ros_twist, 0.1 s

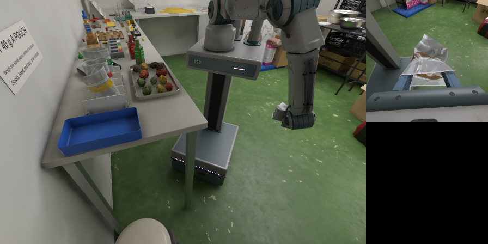R 195 382 741, -82 0 -57, -1 100 1, 63. Base. Camera 938 191 1236, -69 -30 -66, -40 92 0

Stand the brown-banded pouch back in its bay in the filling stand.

twist: {linear: {x: -0.004, y: -0.007, z: 0.052}, angular: {x: 0.00, y: 0.00, z: 0.00}}
gripper: {position: 0.064}
cmd_vel: {linear: {x: 0.000, y: 0.000}, angular: {z: 0.00}}
